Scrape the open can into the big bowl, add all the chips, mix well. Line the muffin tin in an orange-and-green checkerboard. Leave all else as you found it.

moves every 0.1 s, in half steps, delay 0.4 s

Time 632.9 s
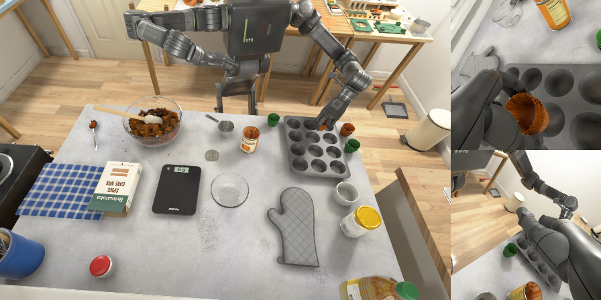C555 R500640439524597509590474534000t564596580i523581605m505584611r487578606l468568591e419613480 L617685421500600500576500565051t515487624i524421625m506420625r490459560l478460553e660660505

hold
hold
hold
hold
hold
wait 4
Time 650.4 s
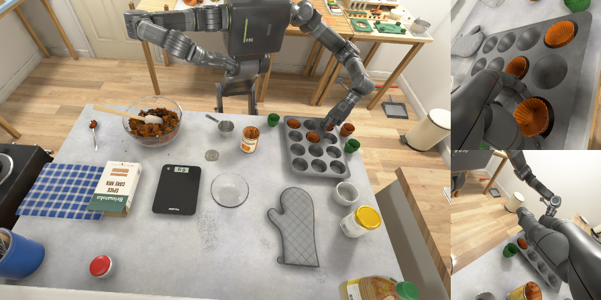C555 R501640439524597509590474534000t564596580i523581605m505584611r487578606l468568591e419613480 L637703437500600500576500565060t515491625i524416625m506417626r490458559l478460553e668662527

Lr500500502l500500502
Lr500500502
hold
Ll500499501
hold
Ll500500501
L500490500
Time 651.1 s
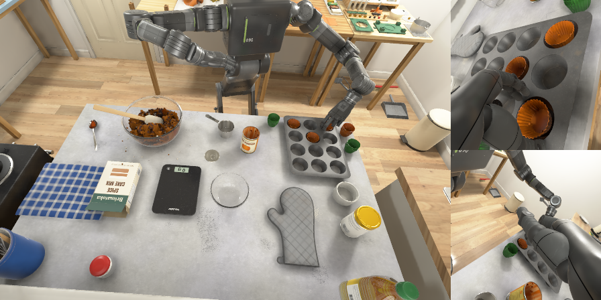C555 R501640439524597509590474534000t564596580i523581605m505584611r487578606l468568591e419613480 L637703437500600500576500565069t515495624i524412625m506411626r490459566l478461559e668662527

L500472500
L496446502
L485422505
L463420507500498500500
L431444509500496500500
L401472511500496500500
L387486512500496500500
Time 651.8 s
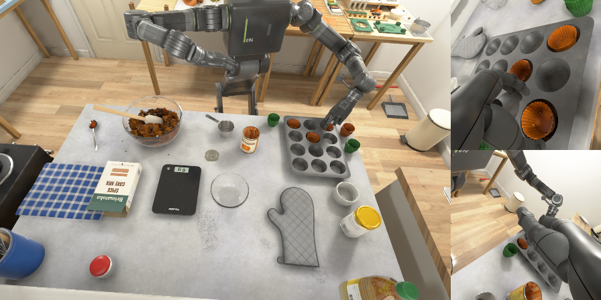C555 R501640439524597509590474534000t564596580i523581605m505584611r487578606l468568591e419613480 L637696437500600500576500565069t515495624i524412625m506411626r490459566l478461559e669659526

L387488512500496500500
L389488513500494500500
L389486513
L390488515500496500500
L389488513501496501500
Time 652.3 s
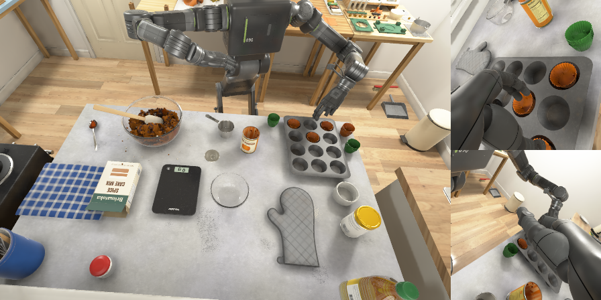C555 R501640439524597509590474534000t564596580i523581605m505584611r487578606l468568591e419613480 L617686440500600500574500568069t515495624i524412625m506411626r490459566l478461559e667660520

L390488515501494501500
L390488515499494501500
L391488513499494501500
L407490511
L446492507500498500500
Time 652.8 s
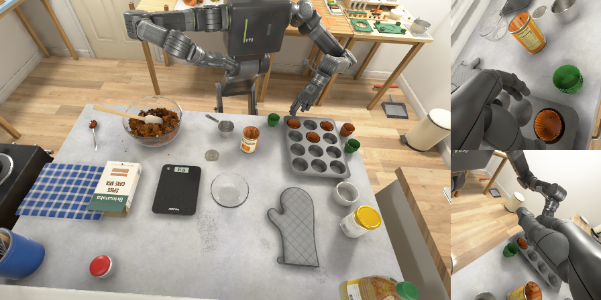C555 R501640439524597509590474534000t564596580i523581605m505584611r487578606l468568591e419613480 L589684443500600500571500571069t515495624i524412625m506411626r490459566l478461559e657666507

hold
L503498503
hold
hold
hold
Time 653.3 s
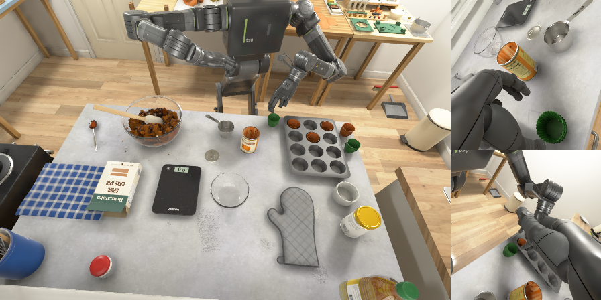C555 R500640439524597509590474534000t564596580i523581605m505584611r487578606l468568591e419613480 L568682445500600500568500573069t515495624i524412625m506411626r490459566l478461559e646669496

hold
L507544498t500504500i500496500m500497500
L514588497
L516606498
L508586500
